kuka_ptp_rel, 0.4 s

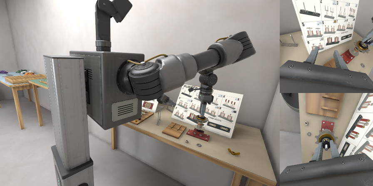R joints 112 24 -124 91 -65 20 -152, 576 -241 163, 0 0 -100, 80 60 0, 24. L joints 41 12 -48 115 -41 -72 -105, 574 -23 161, 76 -42 -49, -48 -88 0, 50. Torso joints 772. Base. Camera -235 -571 488, 64 72 -27, 76 -65 5

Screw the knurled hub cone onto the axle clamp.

R: PTP_REL {A1 -0.15, A2 0.05, A3 0.00, A4 0.10, A5 0.10, A6 -0.18, A7 0.08}
R: GRIP(12.9)
